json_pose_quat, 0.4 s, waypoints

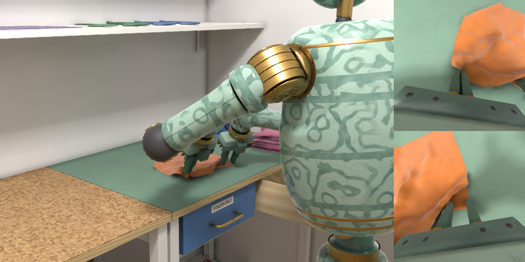R 536 -62 822, 48 -11 -87, -21 -98 1, 30. L 524 124 833, 49 2 -87, 4 -100 1, 2. Base. Camera -598 1001 1312, 75 -61 -24, -63 -78 0
{"right": {"position": [0.536, -0.062, 0.822], "rotation": [0.031, 0.961, -0.099, 0.255], "gripper": 0.030}, "left": {"position": [0.524, 0.124, 0.833], "rotation": [0.002, -0.967, -0.021, -0.255], "gripper": 0.002}, "base": [0.000, 0.000, 0.000]}

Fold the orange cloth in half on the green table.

{"right": {"position": [0.537, -0.062, 0.820], "rotation": [0.031, 0.961, -0.099, 0.256]}, "left": {"position": [0.524, 0.124, 0.832], "gripper": 0.004}}
